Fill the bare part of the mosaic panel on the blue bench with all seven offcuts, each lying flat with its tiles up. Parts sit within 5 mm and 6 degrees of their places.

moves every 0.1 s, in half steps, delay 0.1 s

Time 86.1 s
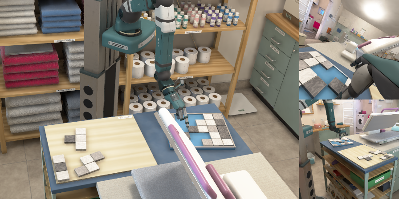C535 R564788619531592474526465410072t515488623i515605624m506544574e529664673

R400492440479510519500
R398496438483510523500
R398500438490510525500
R400504438494510524500
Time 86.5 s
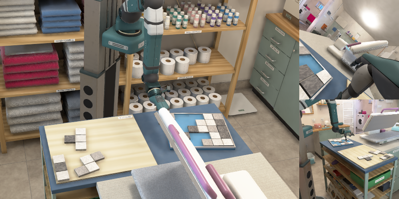C535 R542786605514590458528455415072t515488623i515605624m506544574e518665667

R400506436498508526500
R398510436504506530500
R398514436508504532500
R400518436510500533500
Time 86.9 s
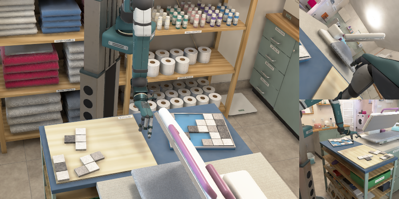C535 R523787593497590456530459414072t515488623i515605624m506544574e507667664

R402520436512498535500
R400524436514494535500
R400526436514492537500
R400530436510488537500
